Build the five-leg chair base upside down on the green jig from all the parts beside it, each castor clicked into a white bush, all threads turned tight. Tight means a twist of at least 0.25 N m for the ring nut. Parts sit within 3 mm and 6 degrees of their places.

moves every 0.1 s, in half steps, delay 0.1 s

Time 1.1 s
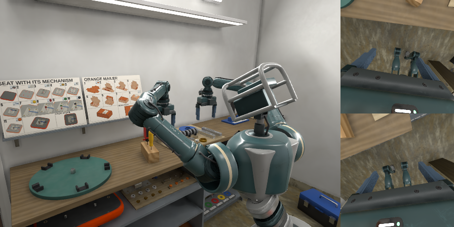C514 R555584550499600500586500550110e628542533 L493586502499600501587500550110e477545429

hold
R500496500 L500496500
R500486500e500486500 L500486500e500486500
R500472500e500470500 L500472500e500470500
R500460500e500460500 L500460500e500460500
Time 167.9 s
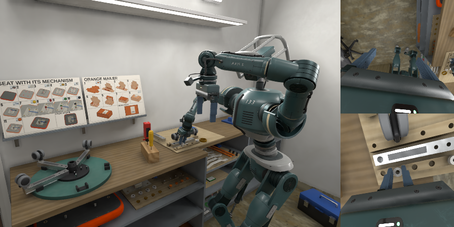C514 R523644600479594527579500561024e567564646 L536553445499600500474500597110e603511412

R484432514
R468430529503500503500
R449442545507500506500
R430458560509500506500
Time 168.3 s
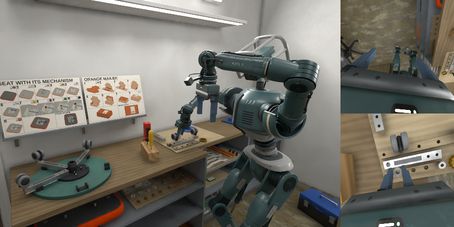C514 R518629604478593529579500561024e572562648 L537553445499600500474500597110e603511412

R420472570509500506500
R414476575509500506500
R415480573509500506500
R414482575509500506500
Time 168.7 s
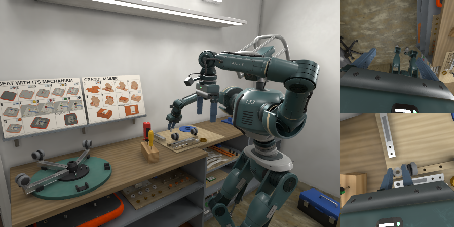C514 R500623620474590534579500561024e572562648 L536553445499600500474500597110e603511412

R416488577508500508500
R419498580507500506500
R423510581505498503500e469494486 Le500500500
R426520584503498503500e465494483
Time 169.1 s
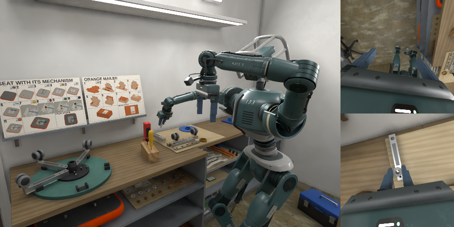C514 R482621637471587539580500561024e567562646 L537553445499600500474500597110e603511412

R430526585e460500479
R434534586e454506471
R440540577e447508467
R450550565e450518462
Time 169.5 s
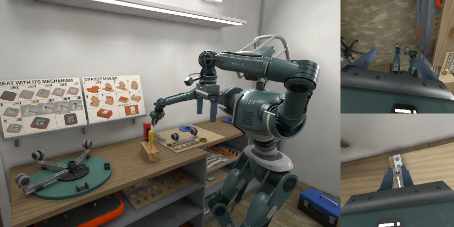C514 R467627656470587539579500561024e558561642 L537553445499600500474500597110e603511412

R466552545
R485550519
R497536503
hold
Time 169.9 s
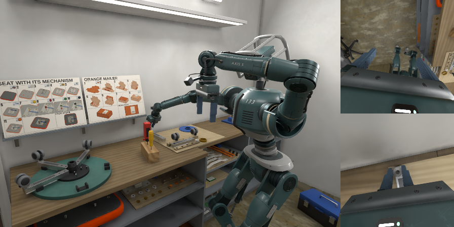C514 R461638664469587540579500561024e549566635 L536553445499600500474500597110e603511411

hold
hold
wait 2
R498504499
R499508498
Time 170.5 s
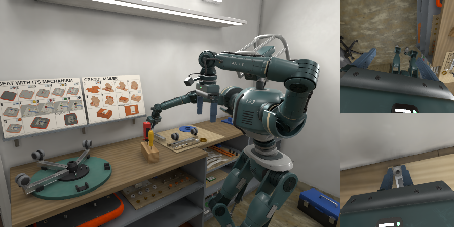C514 R461638663469587540579500561024e549566635 L536553445499600500474500597110e603511411

R501510496
R502508499
R503506497
R506504493
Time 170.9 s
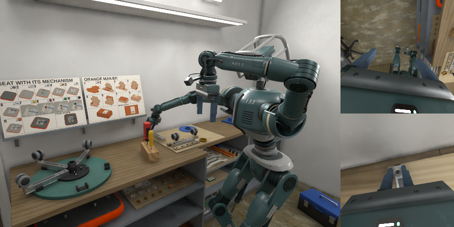C514 R461640663469586540579500561024e548567634 L537553445499600500474500597110e603511411

R506504493497500497500
R503502497493502494500
R499504502487502488500
R497504505483500485500
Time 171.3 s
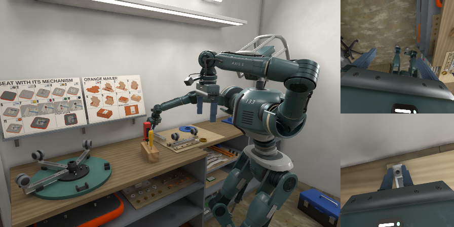C514 R462641662472589537580500560024e548567634 L537553445499600500474500597110e603511411

R497508505485500488500
R497512503489500493500
R498512501
R499512502
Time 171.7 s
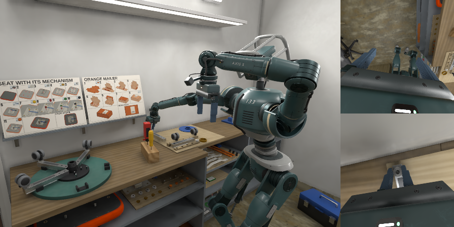C514 R461641663479594527580500560024e543570628 L537553445499600500474500597110e603511411

R499512502501500498500
hold
hold
R499526502
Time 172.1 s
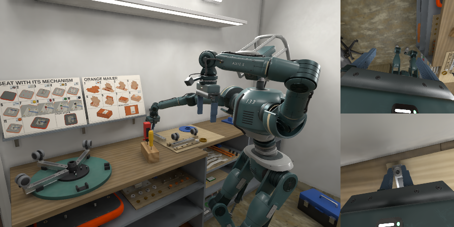C514 R461641663480594527580500560024e542570627 L537553445499600500474500597110e603511411

R499540502
R502548501
R504556499499498496500
R504550499
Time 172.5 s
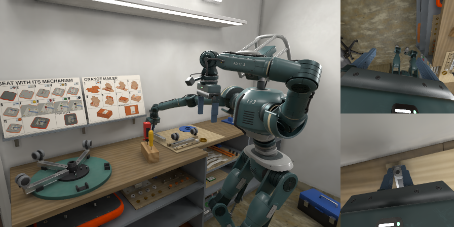C514 R461644663479594527580501560024e541572626 L537553444499600500474500597110e603511411

R504534501
R502516501
R500500500501500498500
R500496500502500501500
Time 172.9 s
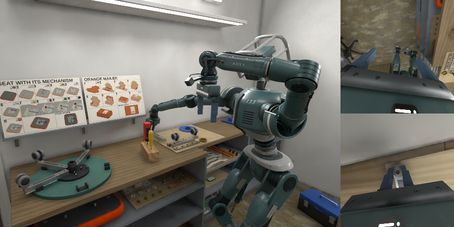C514 R461645663480594527580500560024e541573625 L537553445499600500474500597110e603511411

hold
hold
hold
R500498500500500500529
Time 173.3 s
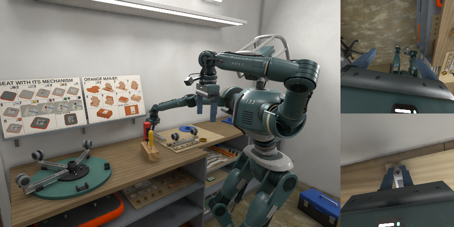C514 R461645663479594527580500560024e542572627 L536553445499600500474500597110e603511411

hold
hold
hold
hold
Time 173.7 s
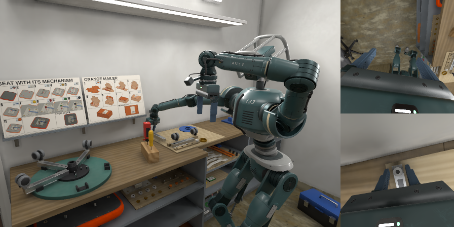C514 R461644663479594527580500560047e542572627 L537553445499600500474500597110e603511411

hold
R500498500
R500484500
R505468497
R521454483e534458542
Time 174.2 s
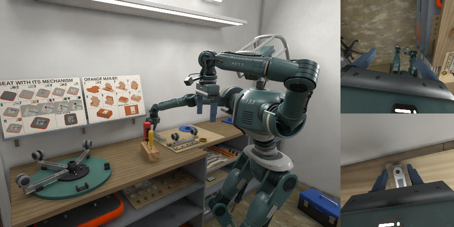C514 R461643663479594528580500560053e542571628 L536553445499600500474500597110e603511411

R540448467
R560458452499500498500
R572472438
R580480432
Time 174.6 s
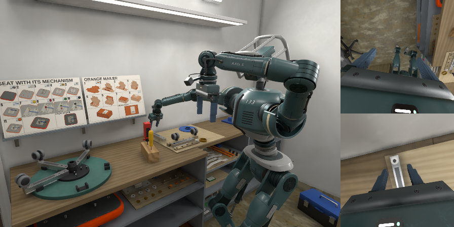C514 R469633656479594527580500561053e554563639 L537553445499600500474500597110e603511412

R583480429496500499500
R583478429
R583478429497500497500
R583478429
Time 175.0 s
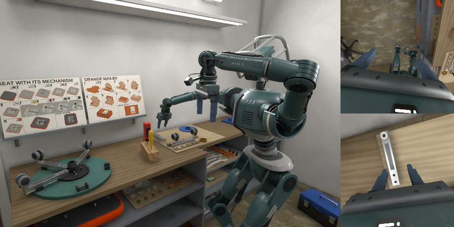C514 R487628641479594526579501561053e569562647 L537553445499600500474500597110e603511412

R583478429
R580486430499500498500
R575496435
R553512456499500498500
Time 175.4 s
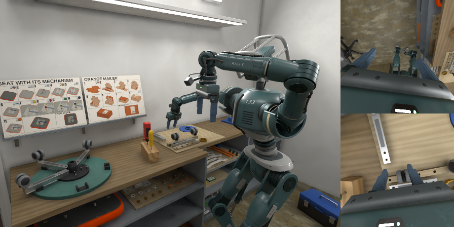C514 R505624625480595525579500561053e580562651 L537553445499600500474500597110e603511412

R523528481
R505526495
hold
hold
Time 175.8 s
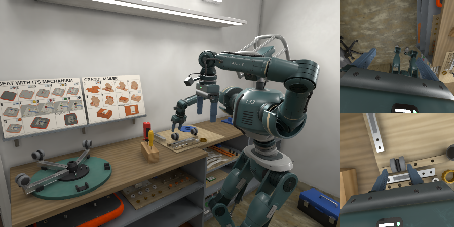C514 R513628619481595525579500561053e581562651 L536553445499600500474500597110e603511412

R500500500
hold
R500500500
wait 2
R499516504
R498534508
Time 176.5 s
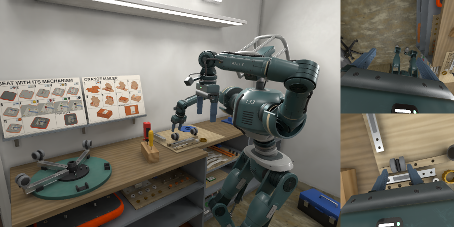C514 R513628619481595524579500561053e581562651 L536553445499600500474500597110e603511412

R498546506
R499550502
R500546500
R500536500
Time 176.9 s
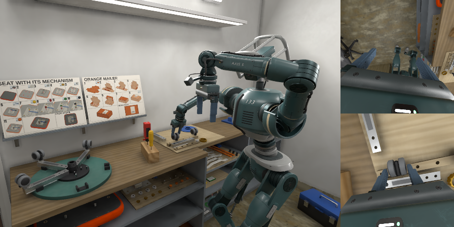C514 R512637620482595525579500561053e579562651 L536553445499600500474500597110e603511412

R500520500
R500506500
hold
hold
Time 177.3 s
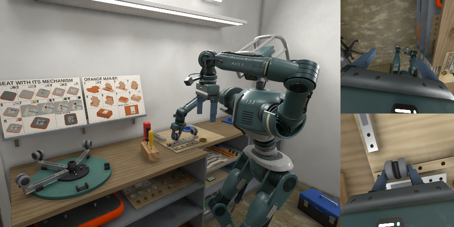C514 R512642620481595525579500561053e577563650 L536553445499600500474500597110e603511412

R500500500498500499460
R500500500498500499460
R500500500500500500460
R500500500500500500490
R500490500500500500490
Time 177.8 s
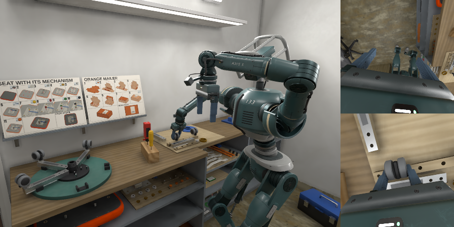C514 R512642620482595524579500561047e578562650 L537553445499600500474500597110e603511412

R499476502500500500490
R495458503
R492442506
R476440521502500501500
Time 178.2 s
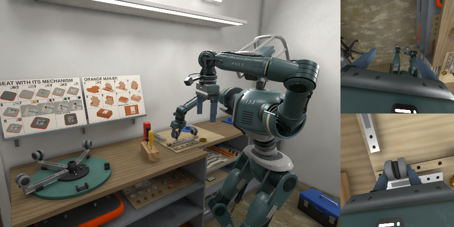C514 R512637620482595524579500561047e579562651 L536553445499600500474500597110e603511412

R453452539
R432470555504500501500
R421482564503500503500
R416488567503500503500
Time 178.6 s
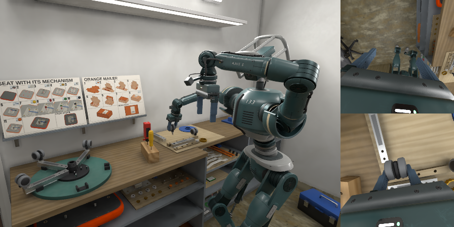C514 R502627628481595525579499561047e578562650 L537553445499600500474500597110e603511412

R414490568503500503500
R414492566505500505500e448494478 Le502500501
R412492568
R411488570505500503500
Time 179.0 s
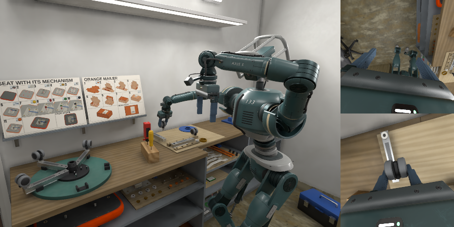C514 R484625643480594527580500561047e567561647 L536553445499600500474500597110e603511412

R416496567505500503500
R429508560
R447526552
R464534542
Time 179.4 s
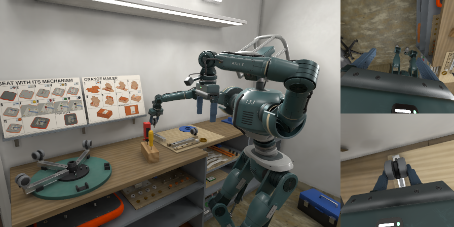C514 R466624657478593529580500560047e553561638 L536553445499600500474500597110e603511412

R475532531
R485524517
hold
hold
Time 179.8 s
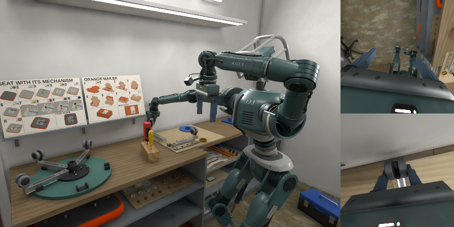C514 R460631664478593529580500561047e544565631 L536553445499600500474500597110e603511412

hold
hold
R499500502
hold
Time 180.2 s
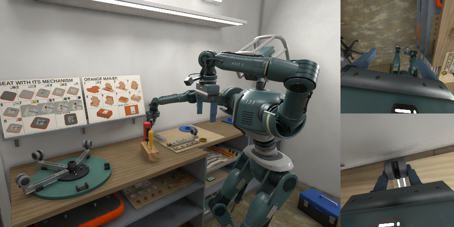C514 R460631664477593529580500561047e544565631 L536553445499600500474500597110e603511412

hold
hold
R501504496
R502510494
R501510498
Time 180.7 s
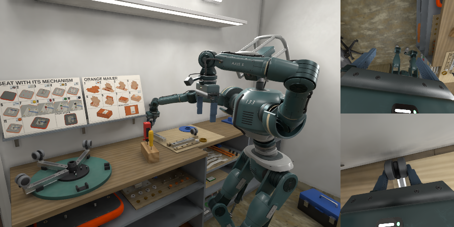C514 R460632664477593529580500561047e544565631 L536553445499600500474500597110e603511412

R500508500
R500506500
R500506500
R500510500
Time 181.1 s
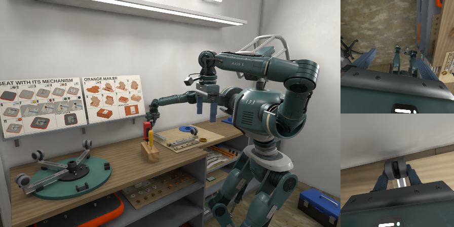C514 R460633664477593529580500561047e544566630 L536553445499600500474500597110e603511412

R500512500
R500508500
hold
hold
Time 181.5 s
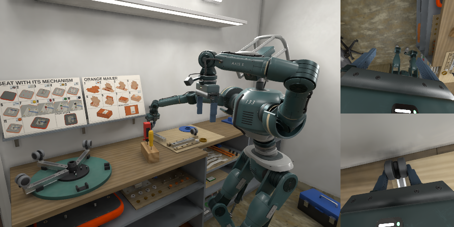C514 R460635664477593529580500560047e544567630 L536553445499600500474500597110e603511412

R500508500
R500518500
R500524500
R502526501
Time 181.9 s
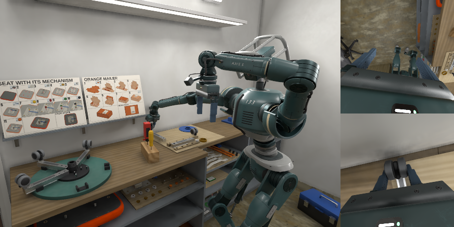C514 R460638664477593530580500561047e543568629 L536553445499600500474500597110e603511412

R504532501499500496500
R504540501
R504540501
R504536501
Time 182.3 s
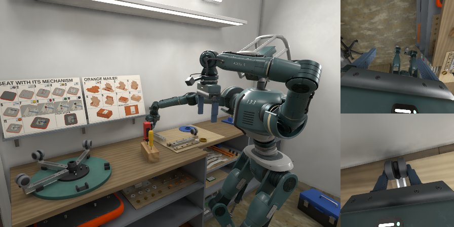C514 R460638664476593529580501560047e543569628 L537553444499600500474500597110e603511412

R502522501501500496500
R500506500501500498500
R500496500
R500490500
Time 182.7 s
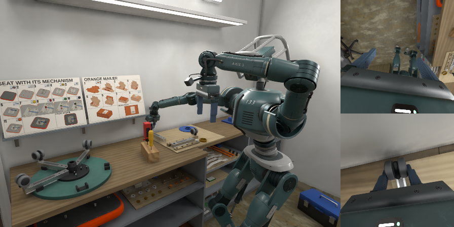C514 R460638664477593530580501560047e544569629 L537553445499600500474500597110e603511412

R500488500
hold
hold
hold
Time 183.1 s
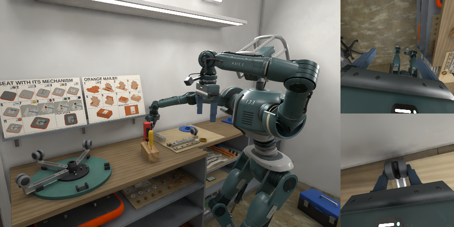C514 R460637664477593530580500560047e544568630 L536553445499600500474500597110e603511412

hold
R501506498
R501512498
R501508498
hold
